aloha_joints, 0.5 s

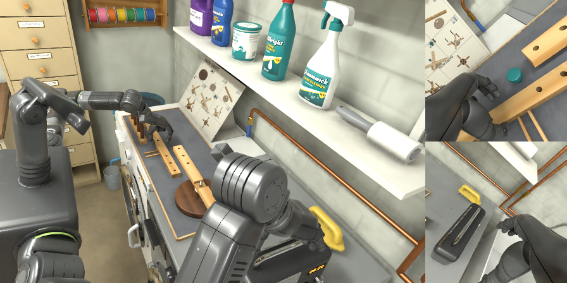R joints 150 68 -91 92 -85 101 -156, 438 -400 333, 0 0 -100, 100 0 0, 96, tips 15 -12 123, 21 106 124, 4 106 125, -13 107 122, -28 104 102. L joints 94 85 -75 121 72 -68 38, 464 371 55, 0 0 -100, -100 1 0, 47, tips 15 -15 124, 24 -77 125, 6 -78 126, -10 -40 66, -21 -40 59. Torso joints 183. Base. Camera 167 -611 762, 41 72 -57, 89 -44 8
[1.640, 1.478, -1.312, 2.110, 1.255, -1.194, 0.670, 0.49, 0.015, -0.015, 0.124, 0.024, -0.077, 0.125, 0.006, -0.078, 0.126, -0.010, -0.040, 0.066, -0.021, -0.040, 0.059, 2.611, 1.184, -1.586, 1.600, -1.476, 1.768, -2.716, 1.00, 0.015, -0.012, 0.123, 0.021, 0.106, 0.124, 0.004, 0.106, 0.125, -0.013, 0.107, 0.122, -0.028, 0.104, 0.102, 0.183, 0.000, 0.000, 0.000]

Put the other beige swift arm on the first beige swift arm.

[1.610, 1.484, -1.327, 2.115, 1.226, -1.158, 0.682, 0.49, 0.015, -0.015, 0.124, 0.024, -0.077, 0.125, 0.006, -0.078, 0.126, -0.010, -0.040, 0.066, -0.021, -0.040, 0.059, 2.611, 1.184, -1.586, 1.600, -1.476, 1.768, -2.716, 1.00, 0.015, -0.012, 0.123, 0.021, 0.106, 0.124, 0.004, 0.106, 0.125, -0.013, 0.107, 0.122, -0.028, 0.104, 0.102, 0.183, 0.000, 0.000, 0.000]
